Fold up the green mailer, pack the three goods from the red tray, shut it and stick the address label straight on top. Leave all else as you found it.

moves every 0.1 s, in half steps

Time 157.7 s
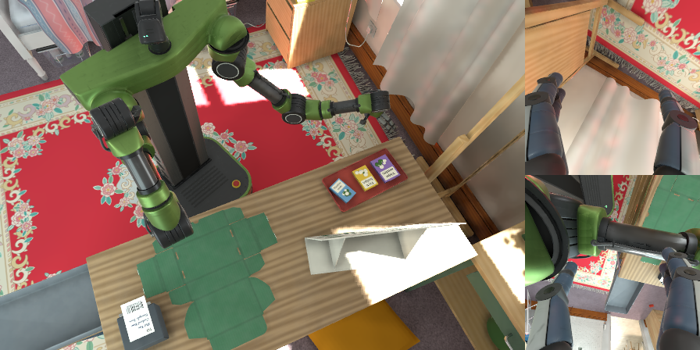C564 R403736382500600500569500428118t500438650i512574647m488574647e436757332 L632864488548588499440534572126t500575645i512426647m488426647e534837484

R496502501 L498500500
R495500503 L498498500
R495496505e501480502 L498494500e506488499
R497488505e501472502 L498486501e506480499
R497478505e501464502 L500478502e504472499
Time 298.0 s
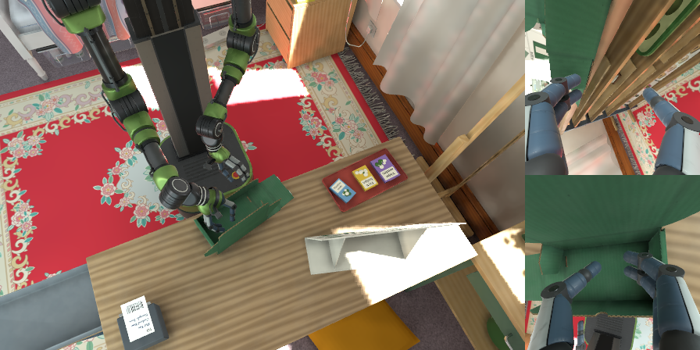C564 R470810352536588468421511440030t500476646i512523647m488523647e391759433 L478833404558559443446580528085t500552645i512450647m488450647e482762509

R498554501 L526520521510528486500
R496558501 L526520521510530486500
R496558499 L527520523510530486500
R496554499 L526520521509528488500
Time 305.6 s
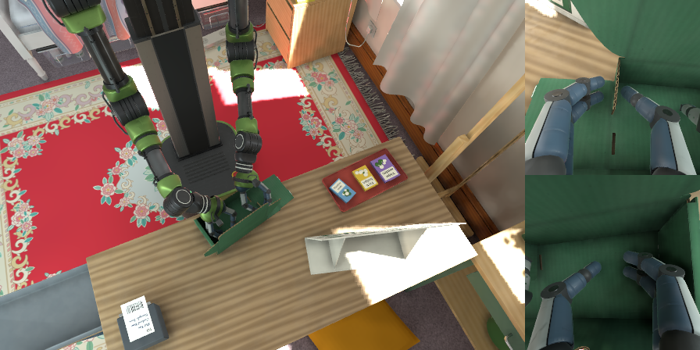C564 R469826351537588468421512440030t500475646i512523647m488522646e393757430 L500822370546564439420500440023t500520646i512481647m488481646e480763497

L496470509500502500500t500504500i500496500m500496501
Rm500518504 L491440520503504497500t500512500i500488500m500488501
L485426544513510489500t500520500i500480500m500480500
L480438567528518478500t500525500i500475500m500475500
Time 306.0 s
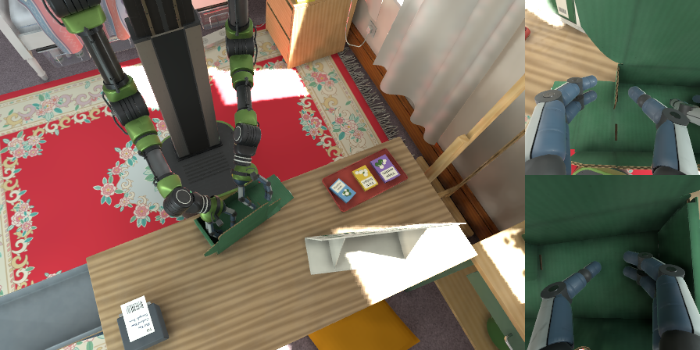C564 R469826351537588469421512440030t500475646i512523647m488522646e393757430 L498813374546565439418505443051t500535646i512467647m488467647e479763502

L475460595546528462500t500521499i500479499m500479499
L472480617559536450500
L471498629567544442500
Rm500518503 L472512627568550440500t500502500i500497500
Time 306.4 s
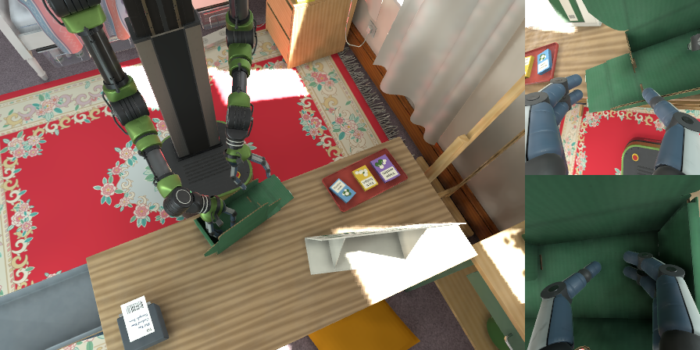C564 R469826351537588469421512440030t500475646i512523647m488522646e393757430 L494808393553568450415543469083t500550645i512450646m488451646e479762512

Rm500519503 L469532612563556441500
L468562599559564442500
L469582571550574444500t500506500
Rm500516503 L470596546543582449500t500505500
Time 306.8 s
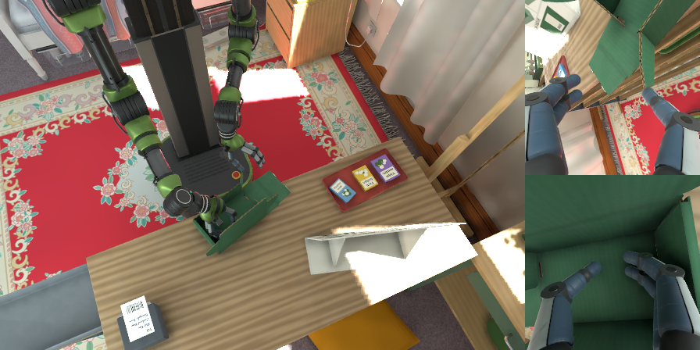C564 R469826351536588468420511440031t500475646i512523647m488525647e393757430 L489817409557566451432572518085t500551646i512449647m488450646e482761518

R494514499 L476600521533578455500t500503500
L487594501521568462500t500500499
L503576478507550471500t500499500
Rm500515504 L519558463498538481500
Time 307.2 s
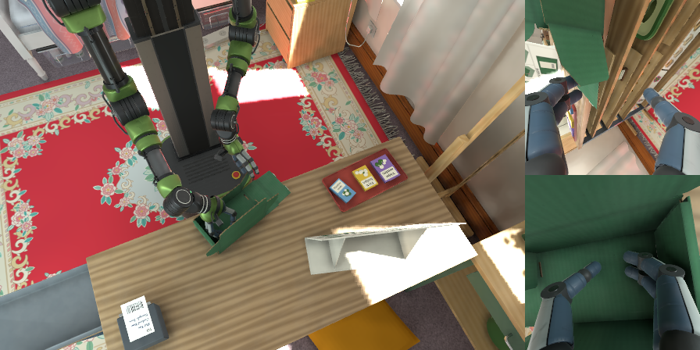C564 R469826351536588468421512440031t500475646i512523647m488525646e393757430 L488832409550560438462580547086t500552645i512449647m488450646e483761516

L533536455498532493500
Rm500514504 L538518454504534501500
L536502453515538508500
L528494453524544512500
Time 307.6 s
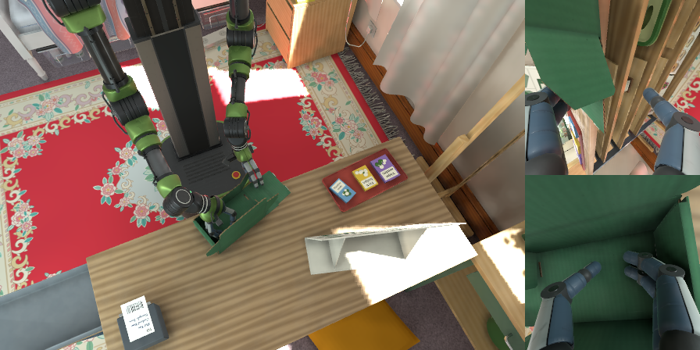C564 R469826351536588468420511440031t500475646i512523647m488524647e393757430 L494835401536563431472578556086t500552646i512449647m488450646e480762512

L515484452532548514500
Rm500514503 L501478453538546513500
L482472455540534514500
L463470456542514512500
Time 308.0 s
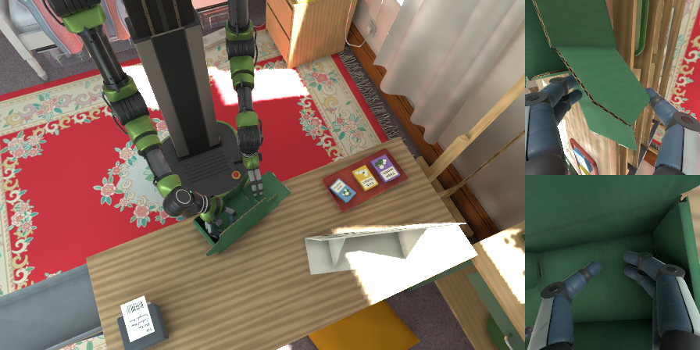C564 R469826351536588468420511440031t500475646i512523647m488524647e393757430 L494831393514578440482562576086t500552646i512449647m488450646e479763500

L441472461542488512500
L424476465540466512500
L418482474534458512500
Rm500513503 L421486485528460511500
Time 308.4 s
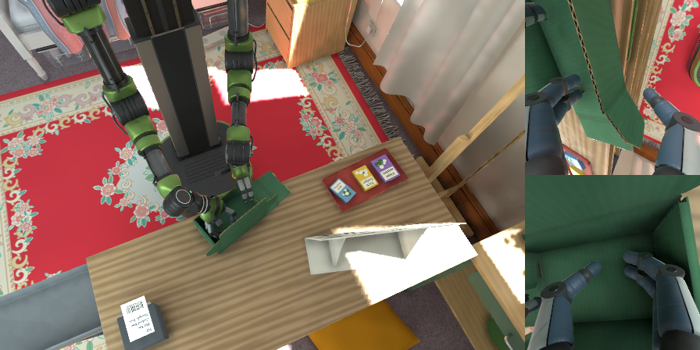C564 R469826351536588468420511441031t500475646i512523647m488524647e393758430 L482827388516591461465542583086t500552646i512449647m488450646e479761483

L431490498524472510500
L443492505520484509500
L464496506515494508500
hold
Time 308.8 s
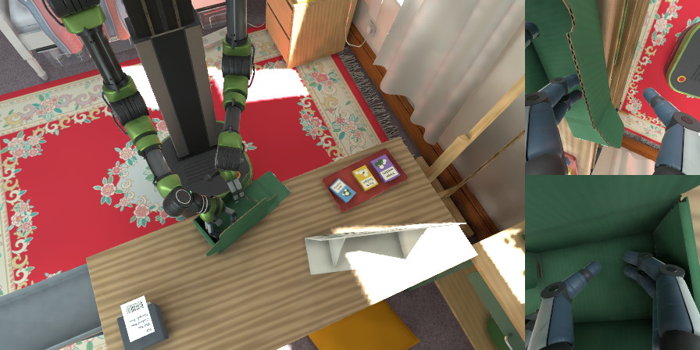C564 R469826351536588468420511440031t500475646i512523647m488523647e393758430 L473826389515595472455531583086t500552646i512449647m488450646e478759476

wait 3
Rm500513502
hold
L502504499496502499500
L533510498483510492500
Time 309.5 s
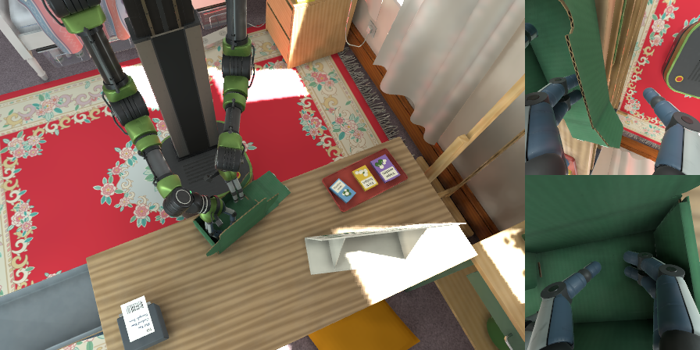C564 R469826351536588468420511440031t500475646i512523647m488524646e393758430 L473826389514595473455531584086t500552646i512449647m488450646e478759475

L569518502468524486500
L594524518459540484500
L598526538453546483500
Rm500512504 L574526559451526480500
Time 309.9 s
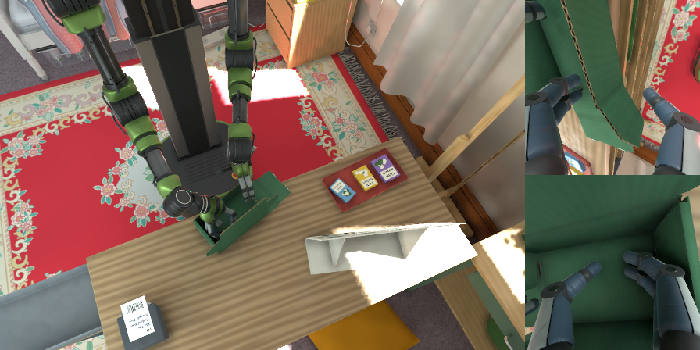C564 R469826351536588468421512440031t500475646i512523647m488524646e393758430 L487829391514586451473551582086t500552646i512449647m488450646e480762489

L544524574450494478500
L514518588452462478500
L499518598456444479500
L500530597461450482500
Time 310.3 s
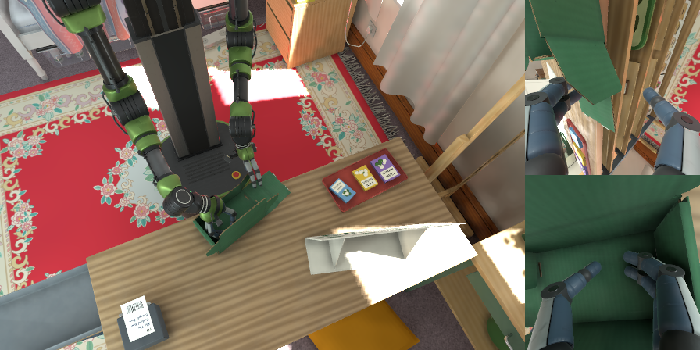C564 R469826351536588468421511440031t500475646i512523647m488524647e393757430 L492832404532568433472574562086t500552646i512449647m488450646e479762514

L509548584469466484500
Rm500511503 L519568560478486489500
L525580535487500493500
L526574504493506496500
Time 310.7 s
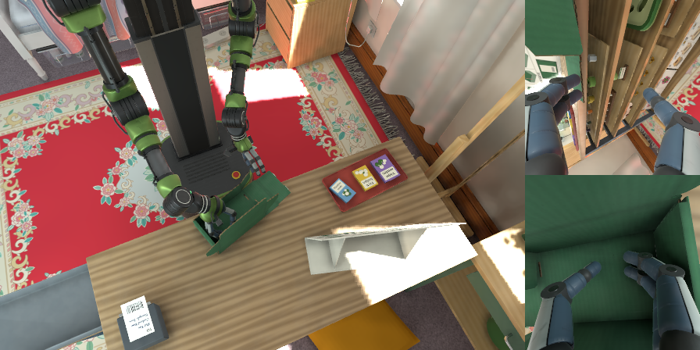C564 R469826351536588468421511440031t500475646i512523647m488524647e393757430 L495841415546554430471584546086t500552646i512449647m488450646e481760523

L527558480
L528534459
L530518454
L521508464
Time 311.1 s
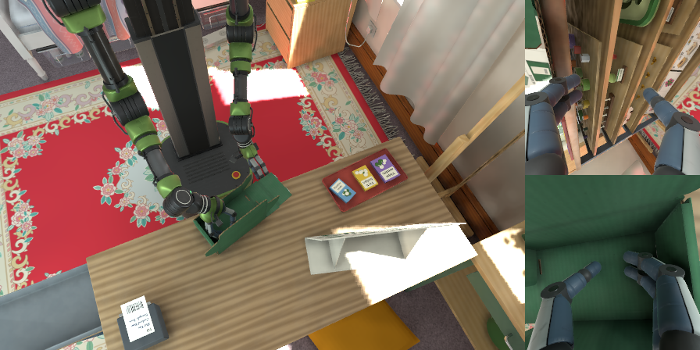C564 R469826350536587468421511440031t500475646i512523647m488524647e393757430 L501848411544553428472585545086t500552646i512449647m488450646e479761517

hold
Rm500510503
L499502498
hold
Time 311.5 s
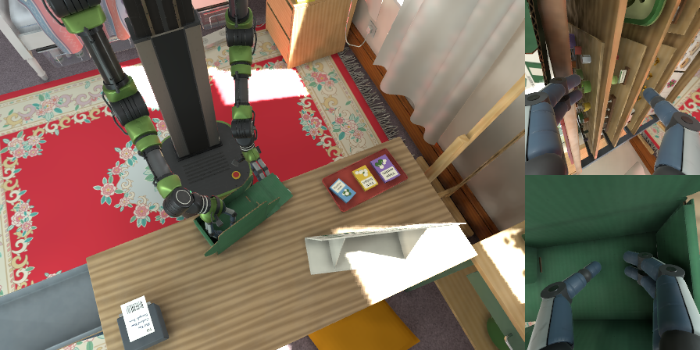C564 R469826350536587468421511440031t500475646i512523647m488524647e393757430 L502848408544553428472585545085t500552646i512450647m488450646e479762515

hold
Rm500509502 L478502522500498500500
L457500541500496500500
Rm500508502 L441490556
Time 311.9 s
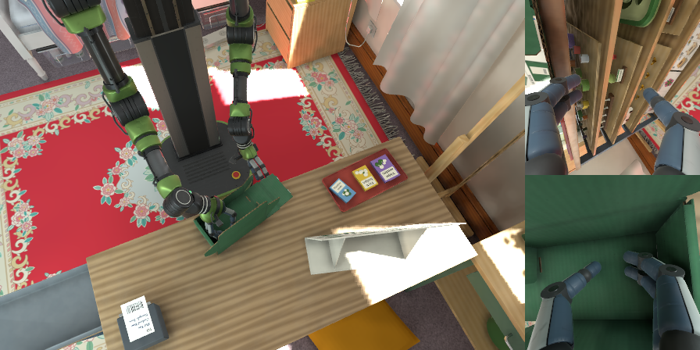C564 R469826350536587468421511440031t500475646i512523647m488524647e393757430 L498848412545553428471585545085t500552646i512450647m488450646e479761517

L437476551500496500500
L432458535502496500500
L428448516503492503500
R495516505502498499500 L431448490505488503500
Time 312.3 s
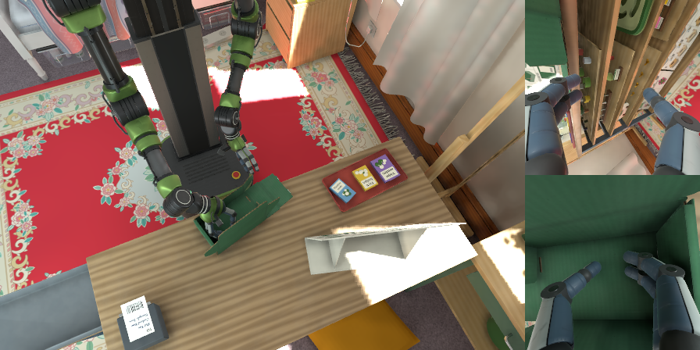C564 R469826350537587468421511440031t500475646i512523647m488524647e393757430 L487841418547554431469584545085t500552646i512450647m488450646e485760523

Rm500507502 L436456468507486506500
L451472453507488504500
L471488448
L498498456
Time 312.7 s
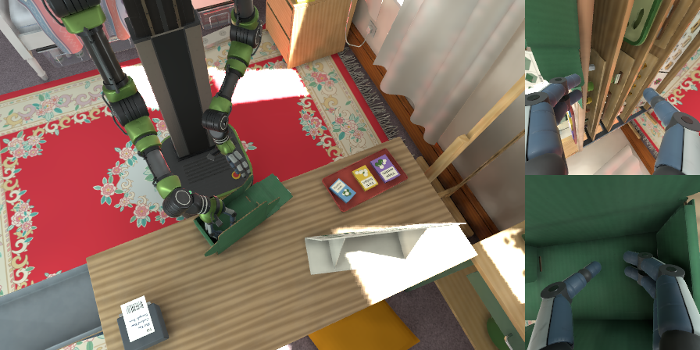C564 R469826350537587468421511439031t500475646i512523647m488524646e393757430 L480836410550558436465582546086t500552646i512450647m488450646e485761516

R495516505m500507503 L520500466
L533498473500502500500
Rm500506503 L539498474500506500500
L537500474500514500500
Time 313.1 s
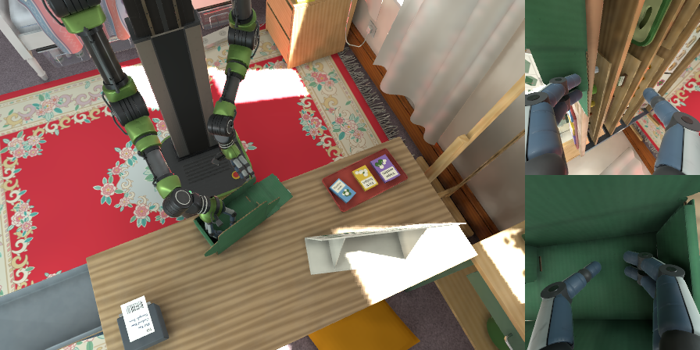C564 R469826350537587468421511439031t500475646i512523647m488524647e393757430 L486835406549558435466581547085t500552646i512450647m488450646e482762513

Rm500506502 L536498471503524503500
R495518505502498500500 L532496471511532507500
L528492470518536510500
L522486466524538512500
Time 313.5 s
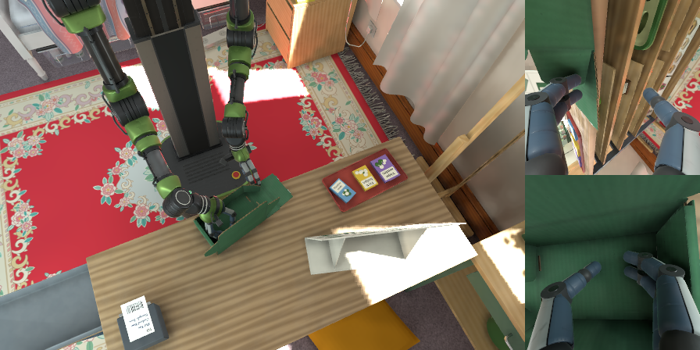C564 R469826350537587468422511439031t500475646i512523647m488523647e393757430 L491834401534564431472577558085t500552646i512450647m488450646e480762512

L518484467524536510500
L510488476519526507500
Li500498500
hold
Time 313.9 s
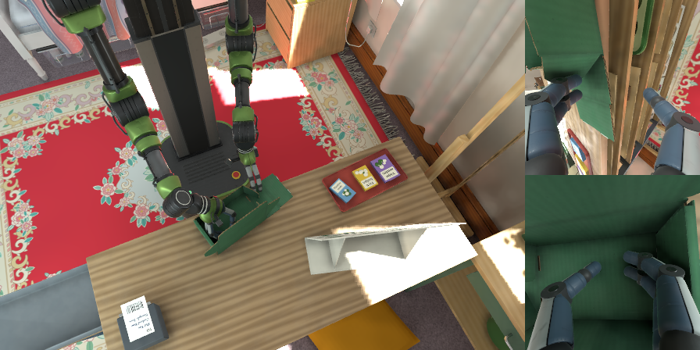C564 R469826350537587468422511439031t500475646i512523647m488523646e393757430 L493833397522572434478569568085t500552646i512451647m488450646e479762506

L499502498502500500500i500497500
hold
Li500497500
Li500497500
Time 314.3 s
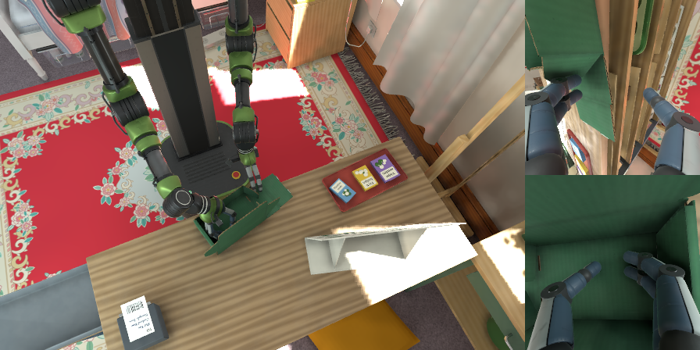C564 R469826350537587468422511439031t500475646i512523647m488523646e393757430 L493833397521572434477569569085t500552646i512450647m488450646e479762506

hold
Rm500506503 L497498495504504501500i500497500
L493490486514514503500
L488480474523520506500
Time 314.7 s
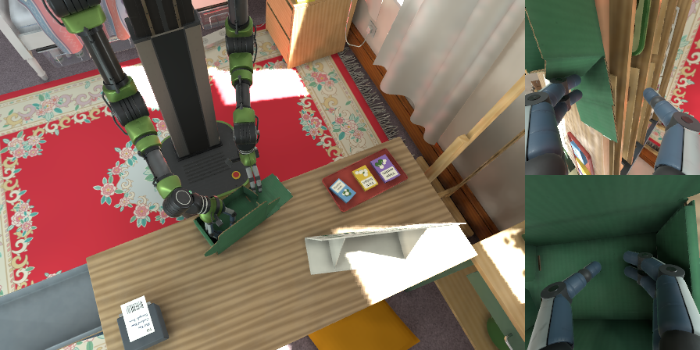C564 R469826350537587468422510439031t500475646i512523647m488523647e393757430 L492832396518575437479566572086t500552646i512450647m488450646e479763504

L477476466531514507500
L465478465533500510500i500497499
L451482466533482510500
Rm500506502 L441484472531470509500
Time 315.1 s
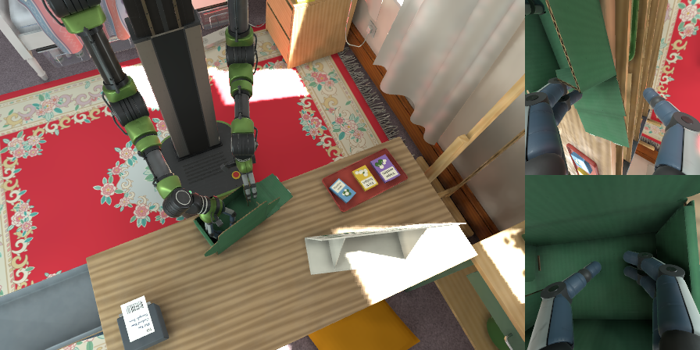C564 R469826350537587468422510439030t500475646i512523647m488523647e393757430 L487828391514586451475551582086t500552646i512448646m488450646e480762491

L436488476527464508500i500499500
L438492483521466507500
L443496490515472508500i500501500
L447498498513480507500
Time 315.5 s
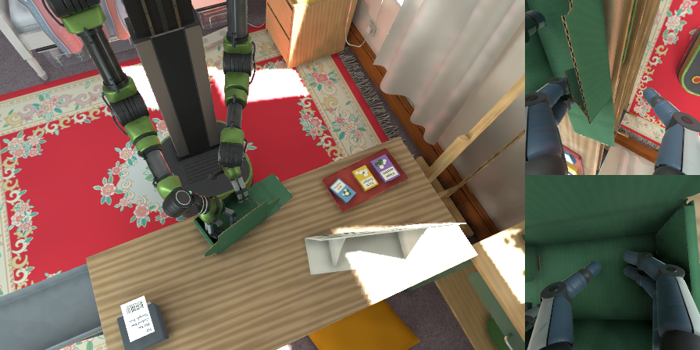C564 R469826350537587468422510439030t500475646i512523647m488523646e393757430 L477827389518592465457540581087t500552646i512447646m488450646e478760480

L454498503511488507500i500502500
L463498508511496505500i500502500
L478500505
Li500503501
